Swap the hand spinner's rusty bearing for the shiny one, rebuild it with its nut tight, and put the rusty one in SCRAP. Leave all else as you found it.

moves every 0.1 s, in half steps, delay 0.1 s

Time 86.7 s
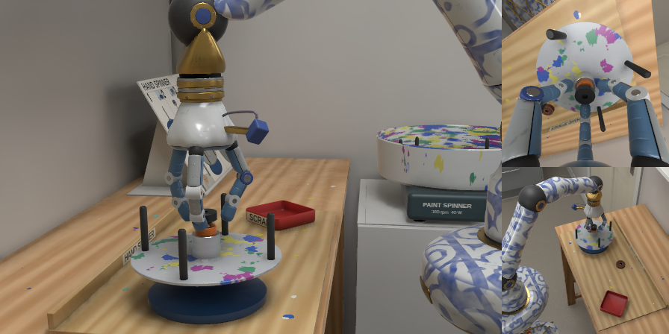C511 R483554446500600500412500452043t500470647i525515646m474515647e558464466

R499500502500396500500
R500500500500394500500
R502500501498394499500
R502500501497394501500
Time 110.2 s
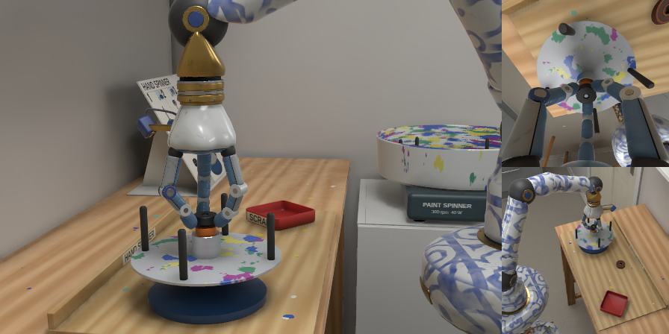C511 R483555446500600500585500552025t500481646i520507645m485514645e561466449

R499496502t500504498i493499498m504494498
Rt500499500i500501500m499500500
R501492503t500499500i501501500m499500500
R499476508t500499500i501502500m498500500
R496460520t500499500i502501500m498500500
R492456551500504500500t500494499i505504500m495502499
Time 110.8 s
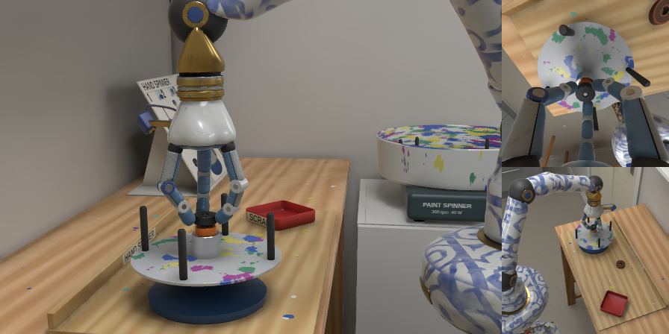C511 R483552447500600500585500552030t500478646i522508646m482515646e561466450

R486462581500508500500t500487500i509508500m489504500
R480472600500510500500t500487501i509508501m488504501
R479484606501508498500t500491501i506507501m490502501
R480504604501508498500
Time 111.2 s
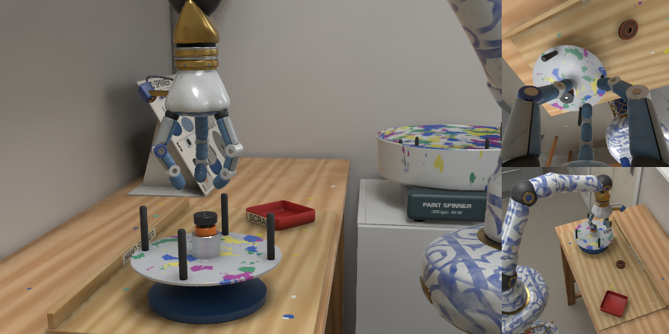C511 R480544463499600500588501547048t500467646i529514646m474518646e560465456

R481522603500510500500
R482544594500510500500i501501500
R486564581502510501500
R491584559502510501500e464530509
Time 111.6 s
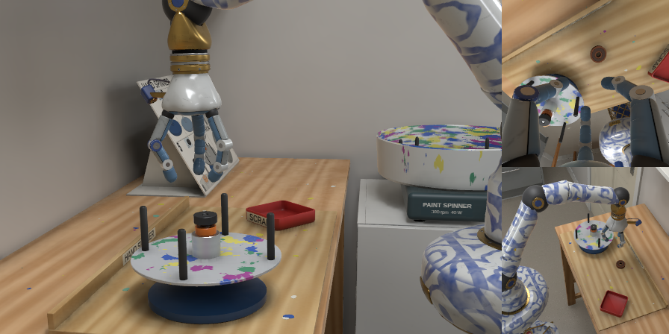C511 R477549485501600499591500541057t500463647i532518647m469518646e552469463

R493592538501510503500
R496582520
R499562508
R501536503
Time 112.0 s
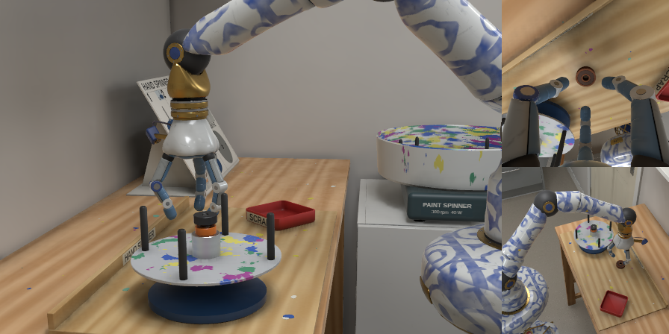C511 R475567495501600500593500536057t500463647i532518647m469518646e544475466

R500514500
R501502498500502500500
R501500498
hold
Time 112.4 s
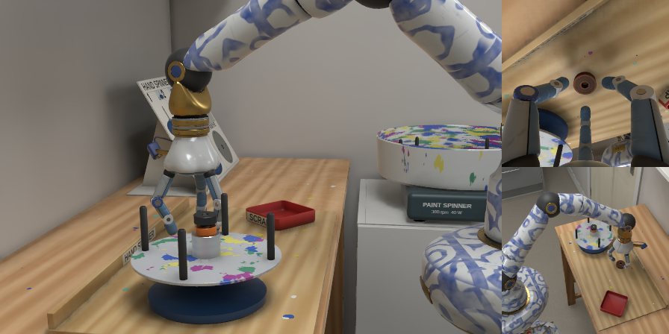C511 R475572495500600500594500535057t500463647i532518647m469518646e543477466

hold
R501520498
R501538498
R501538498
